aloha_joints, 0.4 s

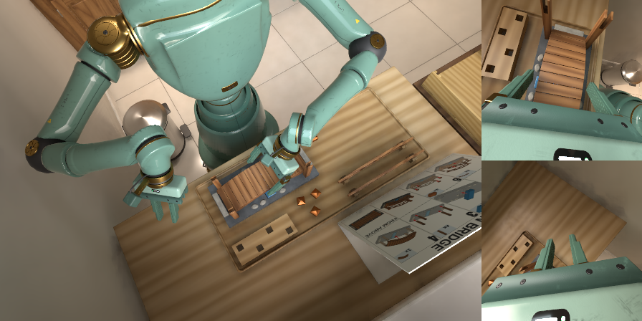R joints 84 59 -66 126 106 -136 -36, 498 -320 206, 45 -33 -83, -60 -80 -1, 30. L joints 78 22 -80 96 -118 68 -37, 485 -55 89, 4 -60 -80, -100 -5 -1, 104. Torso joints 292. Base. Camera 715 -136 923, -34 6 -94, 45 89 -11
[1.366, 0.392, -1.403, 1.681, -2.054, 1.186, -0.642, 0.95, 1.464, 1.023, -1.158, 2.191, 1.847, -2.378, -0.630, 0.27, 0.292, 0.000, 0.000, 0.000]

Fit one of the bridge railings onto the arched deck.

[1.454, 0.506, -1.342, 1.732, -1.938, 1.275, -0.737, 0.59, 1.463, 1.023, -1.158, 2.190, 1.846, -2.377, -0.631, 0.27, 0.292, 0.000, 0.000, 0.000]
